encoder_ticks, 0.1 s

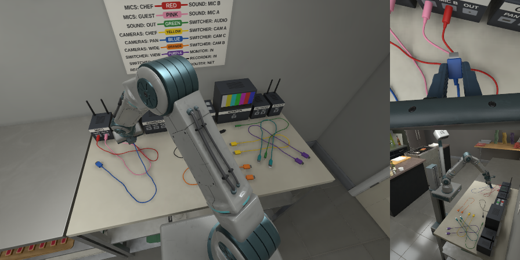R joints -28 39 11 103 -46 21 58, 568 329 104, 41 12 -91, 30 -95 1, 20. Torso joints 588. Base. Camera 1 135 738, 66 -13 -74, -20 -98 0
1735,2488,2176,3216,1530,2285,2704,20,588,0,0,2048

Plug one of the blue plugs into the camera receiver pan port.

1732,2495,2111,3231,1509,2278,2811,0,588,0,0,2048
